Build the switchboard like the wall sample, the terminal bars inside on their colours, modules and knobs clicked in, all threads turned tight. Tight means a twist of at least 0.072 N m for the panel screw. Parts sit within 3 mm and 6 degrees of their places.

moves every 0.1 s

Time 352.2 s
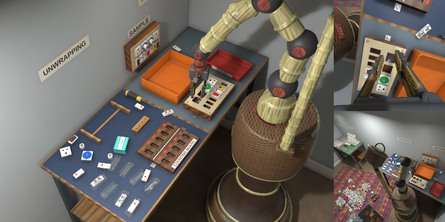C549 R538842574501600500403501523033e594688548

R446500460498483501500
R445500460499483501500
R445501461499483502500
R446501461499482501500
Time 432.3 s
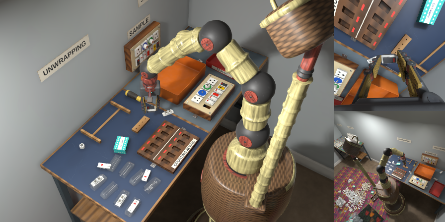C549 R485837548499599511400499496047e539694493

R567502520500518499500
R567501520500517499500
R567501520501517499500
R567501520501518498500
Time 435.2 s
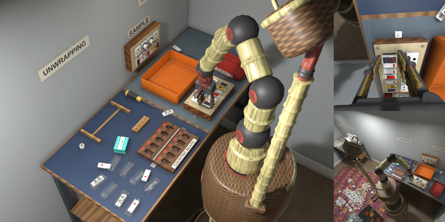C549 R552853569511598515417501556047e563696505

R499505500
hold
hold
hold
R499505500
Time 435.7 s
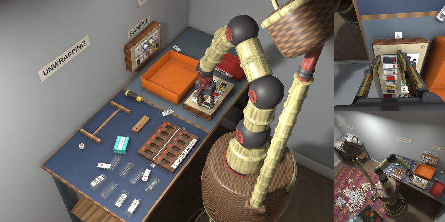C549 R552854569511598514417501556047e563697506

R499507500
R500509500
R500511500
R500511500
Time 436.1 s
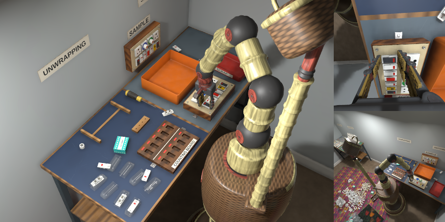C549 R552855569511598514417501556047e563698507

R500513500
R500515499
R500517499
hold
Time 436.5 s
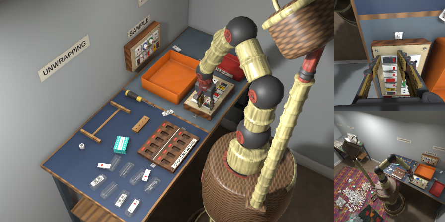C549 R552856569511598515417501556047e562699508

R500512499
R500507499
R500501500
R500500500
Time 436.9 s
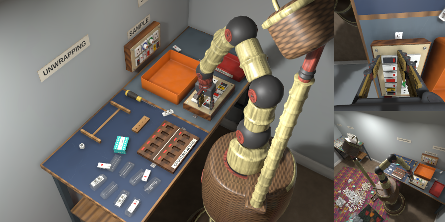C549 R552856569511598514417501556047e562698507

hold
hold
R499500498500500500500
hold
hold
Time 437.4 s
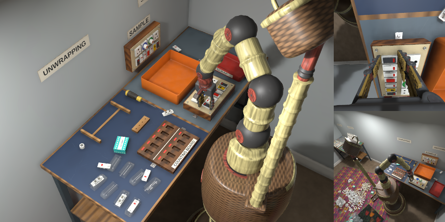C549 R552856569511598514417501556047e563698507

hold
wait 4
R499500498500500500510
R499500498500500500509
hold
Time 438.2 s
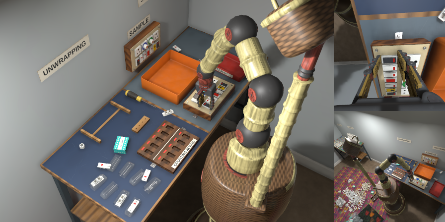C549 R552856569510599514417500556047e563698507

hold
hold
hold
R498499500
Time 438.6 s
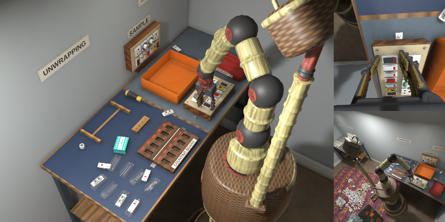C549 R552856569510599514417501556056e563698507

R499492500501500499500
R499484500
R498478499
R498479499
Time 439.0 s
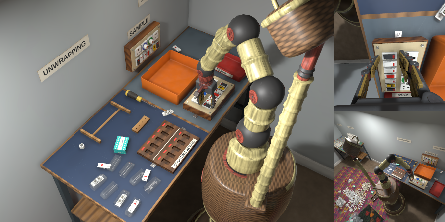C549 R552851569511598515417501556056e564695503

R499487499
hold
hold
R498501499
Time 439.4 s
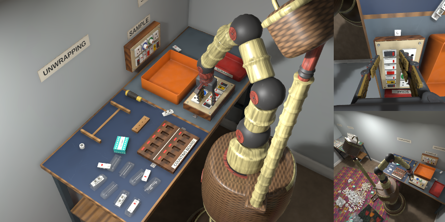C549 R552847569511598515417501556056e565693502

hold
hold
hold
R499501498
hold
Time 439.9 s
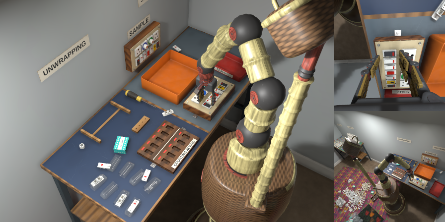C549 R552847569511598515417501556056e565693501

R499500498
hold
hold
R498498498500500500477
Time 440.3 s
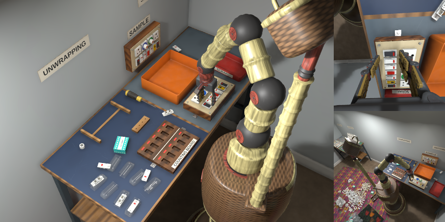C549 R552847569511598515417501556056e565693501

R495484495500499500500
R488470492500498500500
R468471485499494500500
R447484479498491500500
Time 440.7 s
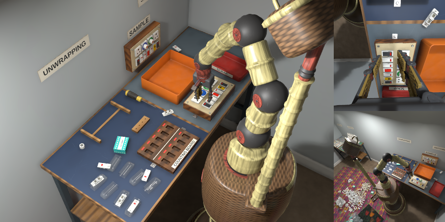C549 R545838565510598515414501552042e566688494

R433497477497488500500
R430502478497488501500
R431504477497488502500
R432504475498488502500
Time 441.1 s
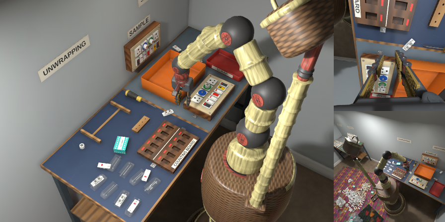C549 R518838556507599513407502537033e557689493

R431503475498487502500
R431503475497487502500
R430504476497487502500
R431504476497487501500
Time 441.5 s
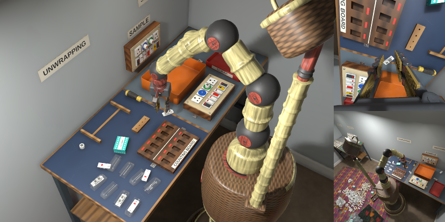C549 R492839547504599512402502520033e544692492

R431504476497487501500
R431503476497488501500
R432504476497488502500
R431504476497488502500
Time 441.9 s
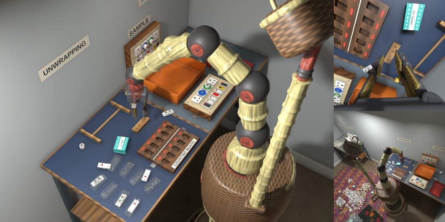C549 R465839537502600509400501504033e530698492

R432504476497487501500
R431504476498487501500
R431504475498487501500
R432504475498488501500
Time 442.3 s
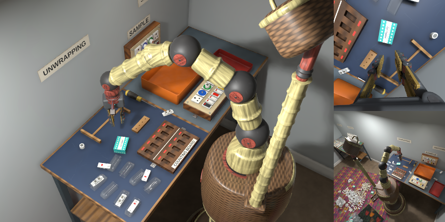C549 R439840528501600506401502486033e515706490

R432503476497487500500
R432504476497487500500
R432504477497487501500
R434507477498488501500
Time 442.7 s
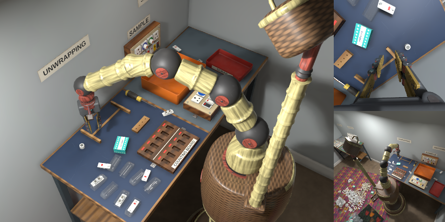C549 R413841519501600502405501469033e499719488

R441520480498488501500
R453536483498488500500
R472546490498491500500
R488542496499495501500
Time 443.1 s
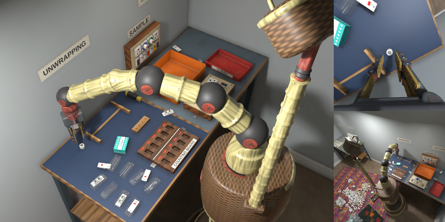C549 R396854513502600500410502456033e486738486

R498527499
R501510499
hold
hold
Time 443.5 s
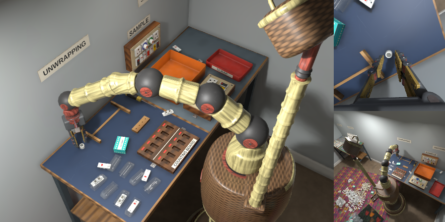C549 R397858513500600500410500456033e484741487

hold
hold
hold
R500502500
hold
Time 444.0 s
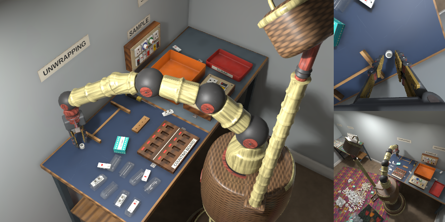C549 R397859513500600500410500456033e484741487

R500502500
hold
hold
R500510499
R500520499
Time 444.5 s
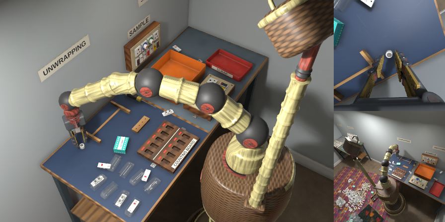C549 R397860514500600500410500456033e484742487

R501525499
R499519500
R500510500
R500504499
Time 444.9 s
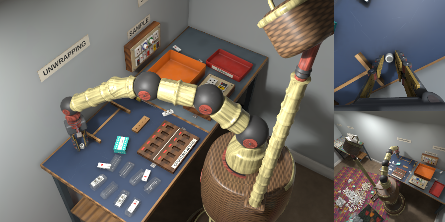C549 R397868514501600500410501456033e483746488

hold
hold
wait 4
R500500499
hold
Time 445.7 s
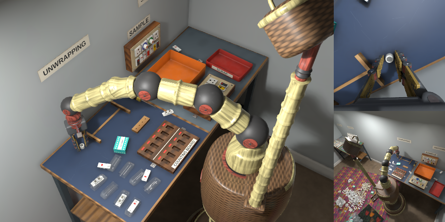C549 R397867514500600500410500456033e483746488

hold
R499500499
hold
R499500499500500500467
R500501499
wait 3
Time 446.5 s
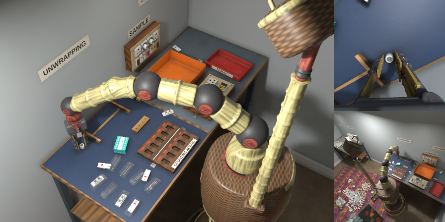C549 R397867513500600500410500456031e483746488

hold
hold
hold
hold
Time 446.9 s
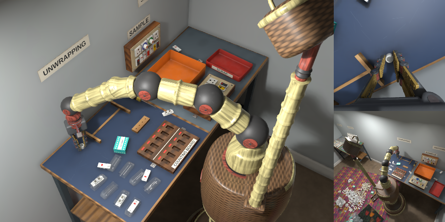C549 R397867513500600500410500456023e483746488

hold
R500491499
R500474499
R501453500500502500500
